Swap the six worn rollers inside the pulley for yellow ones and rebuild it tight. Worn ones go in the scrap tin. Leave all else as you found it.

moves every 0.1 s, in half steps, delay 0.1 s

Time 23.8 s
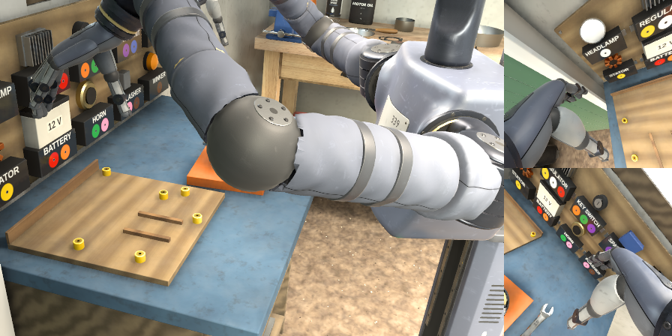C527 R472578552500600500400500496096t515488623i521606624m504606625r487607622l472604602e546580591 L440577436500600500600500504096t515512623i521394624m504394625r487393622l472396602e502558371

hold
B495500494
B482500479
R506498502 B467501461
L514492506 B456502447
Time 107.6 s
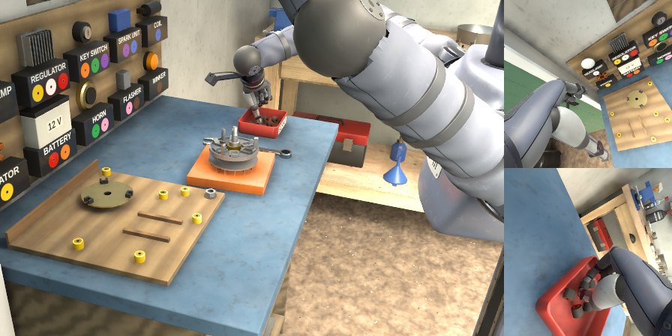C527 R510640591531595502493500600003t515533624i516558626m507545564r490543557l478542552e570565586 L468535450500600500600500492096t515512623i521394624m504394625r487393622l472396602e522533390

Rt501505499i501495499
Rt500502500i500498500m500500499r500500499l500500499
R500500500500498500500t500499500i500501500
Rt500498500i500502500
R500494498500500500500t500497499i500503499
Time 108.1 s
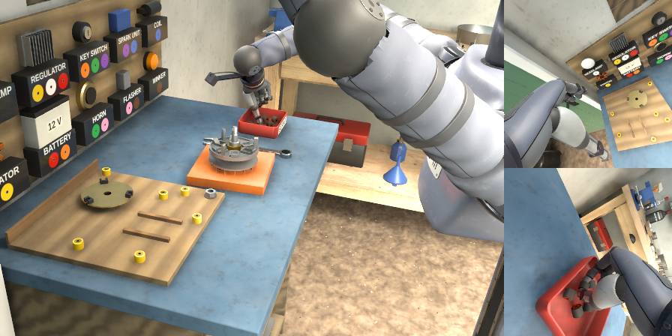C527 R510640591530595502492500600004t515532625i516559626m507544565r490542558l478541552e570565586 L468535450500600500600500492096t515512623i521394624m504394625r487393622l472396602e522533390

R498474494500500502500t500496500i499504500
R496454484500494504500t500492500i499510500m500499503r500499503l500500502
R488438458498482510500t500494500m500498504r500497503l500499505
R476432430496468516500m499500506r500499506e516468500
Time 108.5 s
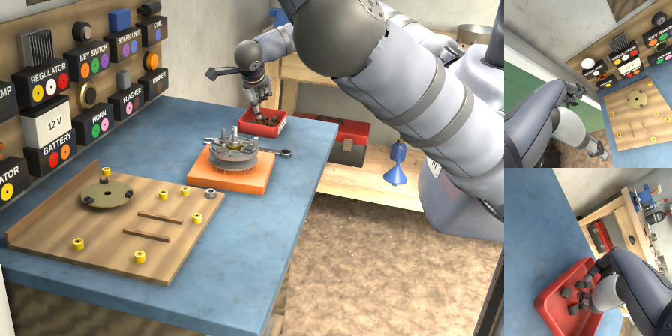C527 R509635590529596503491500600012t515527624i515565626m507544565r490541558l478541552e571564586 L468535450500600500600500492096t515512623i521394624m504394625r487393622l472396602e522533390

R468438408494460522500m499501505l500500503e512470498
R464448398492456524500r500501503l500500502e508478498
R464460394490454524500m500500502r500500502e506486500
R464466394486452526500i500499499m500500502r500500502e502490498
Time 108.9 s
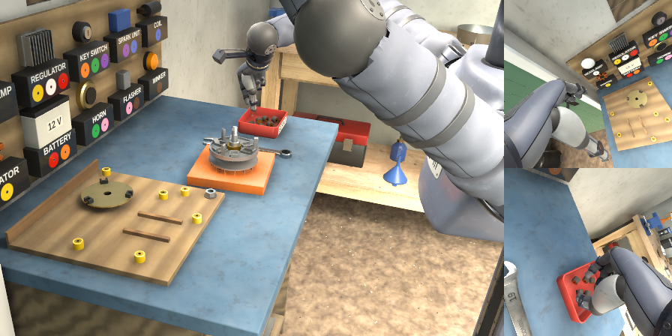C527 R503622572513599505464500593018t515524624i515571626m506543572r490540564l478540557e574558586 L468535450500600500600500492096t515512623i521394624m504394625r487393622l472396602e522533390

R462474394484450524500m500500502l501499502e500494498
R462478394482450522500i500499500e496500498
R460484394478450520500e490504496
R458490394476450518500e486508496
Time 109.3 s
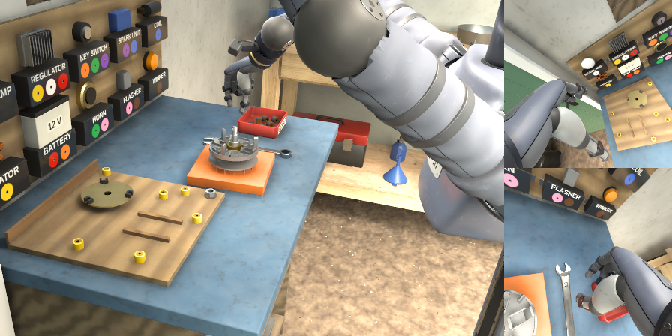C527 R495617552497600498436500577018t515524624i515570625m506543574r490540566l479539559e573556585 L468535450500600500600500492096t515512623i521394624m504394625r487393622l472396602e522533390

R458496394476450518500e482510494
R458500394474450516500
R456508394472450512500
R454516394472450510500
